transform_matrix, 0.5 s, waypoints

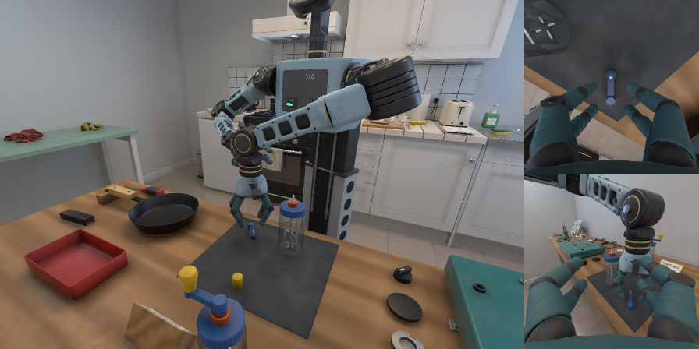R 349 31 182, 26 97 0, 97 -26 0, 75, tips 19 -45 131, 19 45 131, -19 45 131, -19 -45 131. L 437 121 48, 0 0 -100, 88 -48 0, 38, tips 19 27 131, 19 -27 131, -19 -27 131, -19 27 131. Base. Camera 787 578 410, -60 -71 -37, -76 65 1
right matrix: 0.003 0.965 0.261 0.349 0.001 -0.261 0.965 0.031 1.000 -0.002 -0.001 0.182; gripper: 0.075; thumb: 0.019 -0.045 0.131; index: 0.019 0.045 0.131; middle: -0.019 0.045 0.131; ring: -0.019 -0.045 0.131
left matrix: 0.482 0.876 -0.003 0.437 0.876 -0.482 0.000 0.121 -0.001 -0.003 -1.000 0.048; gripper: 0.038; thumb: 0.019 0.027 0.131; index: 0.019 -0.027 0.131; middle: -0.019 -0.027 0.131; ring: -0.019 0.027 0.131
base: 0.000 0.000 0.000

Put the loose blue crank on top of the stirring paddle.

right matrix: 0.002 0.966 0.260 0.349 0.000 -0.260 0.966 0.032 1.000 -0.002 0.000 0.181; thumb: 0.019 -0.046 0.131; index: 0.019 0.046 0.131
left matrix: 0.481 0.876 0.001 0.437 0.876 -0.481 -0.001 0.123 -0.001 0.001 -1.000 0.044; thumb: 0.019 0.028 0.131; ring: -0.019 0.027 0.130
